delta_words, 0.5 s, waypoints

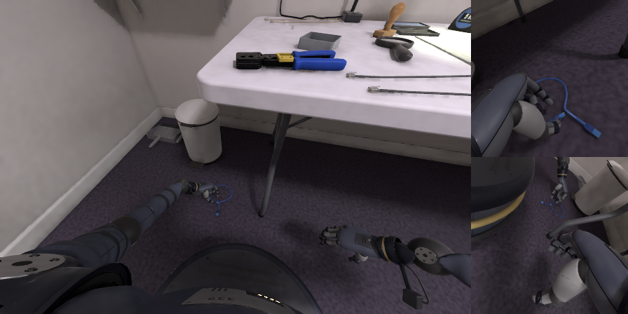R 343 607 112, 0 100 0, -83 0 56, 75, tips 15 2 124, 21 92 125, 4 92 125, -12 93 122, -28 94 108. L -118 818 410, 34 91 -24, -62 2 -78, 16, tips 15 -25 124, 15 -68 126, 6 -44 74, -10 -40 66, -21 -39 59. Base. Head 9 49. Camera 864, 0 75 66, 100 0 0

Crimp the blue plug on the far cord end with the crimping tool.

R right 0 close 1t500499500i500500500m500500500r500500500l500500500 L down 13 tipnear 4 ccw 6 tipright 4 close 16t501487498i502515497m500500498r500500499l500501499 B500500500 E500500
